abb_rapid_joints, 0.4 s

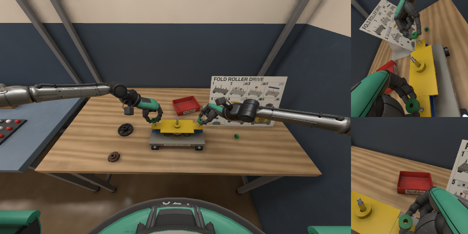R joints 80 65 -103 115 53 -27 76, 464 -127 159, -5 52 -85, 100 6 -3, 12, tips 15 28 124, 16 65 126, 6 45 62, -10 43 56, -22 42 51. L joints 94 51 -112 101 105 -35 -26, 465 107 159, -3 -1 -100, -41 91 0, 20, tips 15 -28 124, 24 -63 125, 6 -62 125, -10 -43 56, -22 -42 51. Torso joints 367. Base. Head 0 47. Camera 91 0 603, 66 0 -75, 0 -100 0
T_ROB_R: MoveAbsJ [79.8,65.5,-103.1,114.9,53.2,-27.4,76.1], vmax, fine, tool0;
T_ROB_R: g_MoveTo 11.7;
T_ROB_R: Set_thumb [15.4,27.9,124.3];
T_ROB_R: Set_index [16.0,64.5,125.8];
T_ROB_R: Set_middle [6.4,44.7,62.4];
T_ROB_R: Set_ring [-9.9,42.8,55.9];
T_ROB_R: Set_little [-21.8,41.7,51.0];
T_ROB_L: MoveAbsJ [94.0,50.6,-112.3,101.4,105.1,-35.5,-25.6], vmax, fine, tool0;
T_ROB_L: g_MoveTo 19.6;
T_ROB_L: Set_thumb [15.3,-27.7,124.5];
T_ROB_L: Set_index [23.8,-62.5,125.3];
T_ROB_L: Set_middle [6.0,-62.1,125.1];
T_ROB_L: Set_ring [-10.5,-43.2,56.1];
T_ROB_L: Set_little [-21.9,-41.6,51.0];
Set_torso [367.1];
Set_base [0.0,0.0,0.0];
Set_head [0.0,47.1];

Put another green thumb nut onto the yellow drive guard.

T_ROB_R: MoveAbsJ [79.2,65.3,-103.1,114.7,52.4,-27.1,76.5], vmax, fine, tool0;
T_ROB_R: g_MoveTo 0.0;
T_ROB_R: Set_thumb [17.2,45.6,119.5];
T_ROB_R: Set_index [18.2,47.0,120.3];
T_ROB_R: Set_middle [6.4,44.7,62.3];
T_ROB_R: Set_ring [-10.0,43.1,55.7];
T_ROB_R: Set_little [-21.4,41.7,51.0];
T_ROB_L: MoveAbsJ [93.6,50.5,-112.4,101.2,105.0,-35.2,-25.7], vmax, fine, tool0;
T_ROB_L: g_MoveTo 4.7;
T_ROB_L: Set_thumb [17.7,-45.7,119.5];
T_ROB_L: Set_index [21.8,-51.4,122.1];
T_ROB_L: Set_middle [5.7,-55.5,122.8];
T_ROB_L: Set_ring [-10.7,-43.5,56.0];
T_ROB_L: Set_little [-21.4,-41.4,51.3];
Set_base [0.1,0.0,0.0];
Set_head [0.0,46.9];
